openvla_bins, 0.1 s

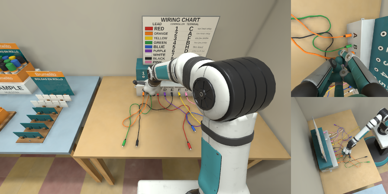R 30 -23 855, -8 36 93, 87 -42 24, 12, tips 0 25 106, 12 -9 151, 4 5 146, 5 -10 126, 23 9 80. Base. Head 0 45. Camera 1557, 0 -71 -71

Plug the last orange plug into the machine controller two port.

130 118 133 128 128 128 34 128 128 128 128 128 128 128 128 128 128 128 128 128 128 128 128 128 128 128 128
